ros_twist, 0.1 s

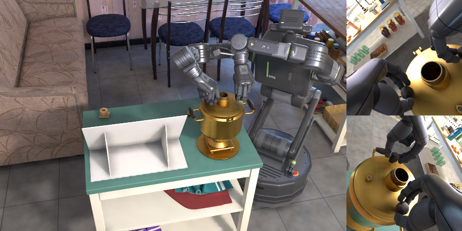R 616 -160 994, -1 1 -100, -22 98 1, 22, tips 15 28 124, 24 64 125, 6 65 125, -10 40 66, -21 39 60. L 521 -64 997, 1 -1 -100, -73 -68 0, 23, tips 15 -28 125, 23 -66 126, 6 -65 125, -10 -41 66, -22 -39 59. Base. Camera 1799 414 1975, -66 -41 -63, -53 84 0

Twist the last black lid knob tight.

right_twist: {linear: {x: 0.000, y: 0.000, z: 0.000}, angular: {x: -0.04, y: -0.02, z: -1.04}}
right_gripper: {position: 0.004}
right_thumb: {thumb_x: 0.006, thumb_y: 0.072, thumb_z: -0.019}
right_index: {index_x: -0.001, index_y: -0.031, index_z: -0.010}
right_middle: {middle_x: 0.000, middle_y: -0.034, middle_z: -0.011}
right_ring: {ring_x: 0.000, ring_y: 0.000, ring_z: -0.016}
right_little: {little_x: 0.005, little_y: -0.004, little_z: -0.012}
left_twist: {linear: {x: 0.005, y: 0.000, z: 0.002}, angular: {x: 0.03, y: -0.02, z: -1.10}}
left_gripper: {position: 0.018}
left_thumb: {thumb_x: 0.000, thumb_y: -0.011, thumb_z: -0.001}
left_index: {index_x: 0.000, index_y: 0.000, index_z: 0.000}
left_middle: {middle_x: 0.000, middle_y: 0.010, middle_z: 0.001}
left_ring: {ring_x: 0.000, ring_y: 0.000, ring_z: 0.000}
left_little: {little_x: 0.000, little_y: 0.000, little_z: 0.000}
cmd_vel: {linear: {x: 0.000, y: 0.000}, angular: {z: 0.00}}
